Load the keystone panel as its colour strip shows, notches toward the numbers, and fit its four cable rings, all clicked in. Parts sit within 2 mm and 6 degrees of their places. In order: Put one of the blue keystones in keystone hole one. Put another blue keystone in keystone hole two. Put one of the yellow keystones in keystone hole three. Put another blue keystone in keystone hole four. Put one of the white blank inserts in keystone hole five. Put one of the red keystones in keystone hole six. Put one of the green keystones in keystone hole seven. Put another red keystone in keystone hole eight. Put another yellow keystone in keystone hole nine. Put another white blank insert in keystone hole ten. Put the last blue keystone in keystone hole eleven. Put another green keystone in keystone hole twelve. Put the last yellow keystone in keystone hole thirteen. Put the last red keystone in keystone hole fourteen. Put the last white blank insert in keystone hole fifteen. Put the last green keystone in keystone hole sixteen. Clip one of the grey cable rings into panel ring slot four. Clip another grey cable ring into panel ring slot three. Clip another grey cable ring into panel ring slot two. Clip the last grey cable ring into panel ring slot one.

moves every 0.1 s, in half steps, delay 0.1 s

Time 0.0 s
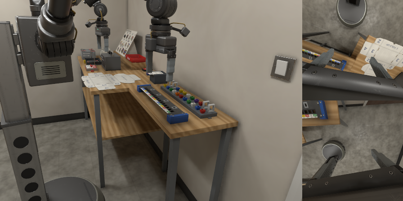C522 R507545419500600500553500415110e453462389 L429547565500600500447500585110e390461612

hold
B500500497
B500500489
B500500477
R499500497 B500500464
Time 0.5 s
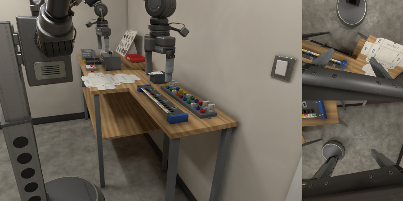C522 R504545415500600500550500414110e449462386 L431547563500600500450500586110e393461612

B500500453
R498500495 B500500444
B500500436
L501500498 B500500430
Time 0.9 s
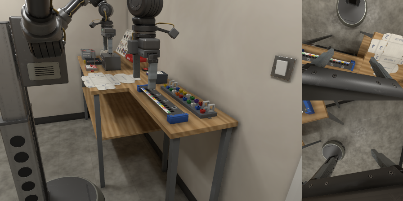C522 R490545393500600500536500407110e431462374 L441547552500600500464500593110e411461605

R498500499 B500500425
B500500421
B500500419
B500500419
